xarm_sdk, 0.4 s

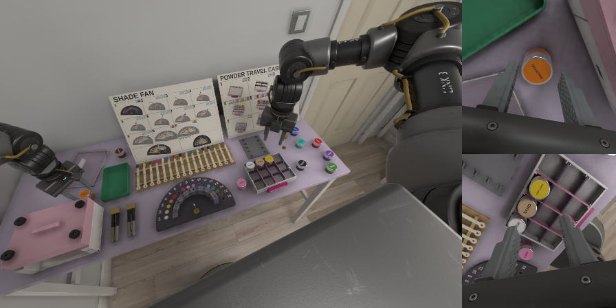R 476 -363 183, 0 0 -100, -74 -68 0, 46. L 630 362 61, 0 0 -100, -68 73 0, 47. Base. Camera 119 -31 675, 57 -25 -78, -41 -91 0
right.set_servo_cartesian([476.1, -362.8, 182.9, 180.0, -0.1, -47.4])
right.set_gripper_position(356)
left.set_servo_cartesian([629.6, 361.6, 60.9, -179.9, 0.2, -137.3])
left.set_gripper_position(360)
base.move(0.0, 0.0, 0.0)

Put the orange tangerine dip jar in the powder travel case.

right.set_servo_cartesian([476.2, -362.6, 182.8, 180.0, -0.1, -47.4])
left.set_servo_cartesian([633.2, 363.7, 50.6, -179.9, 0.2, -137.4])
base.move(0.1, 0.0, 0.0)
